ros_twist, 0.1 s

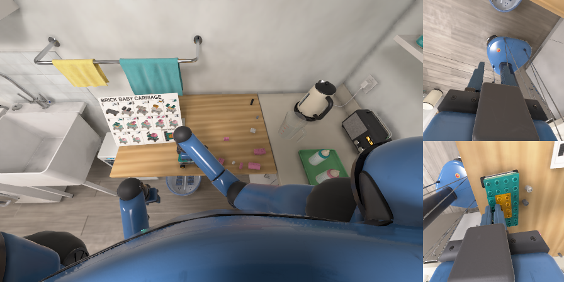R 450 46 93, 0 0 -100, 99 -14 0, 9. L 264 234 91, 0 0 -100, 0 -100 0, 40. Base. Head -10 59. Camera 96 -11 833, 51 -9 -86, -17 -99 0

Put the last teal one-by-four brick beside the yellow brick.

right_twist: {linear: {x: 0.003, y: -0.006, z: 0.015}, angular: {x: 0.00, y: 0.00, z: 0.00}}
right_gripper: {position: 0.000}
left_twist: {linear: {x: 0.000, y: 0.000, z: 0.000}, angular: {x: 0.00, y: 0.00, z: 0.00}}
left_gripper: {position: 0.040}
cmd_vel: {linear: {x: 0.000, y: 0.000}, angular: {z: 0.00}}
head: {pan: 0.00, tilt: 0.00}
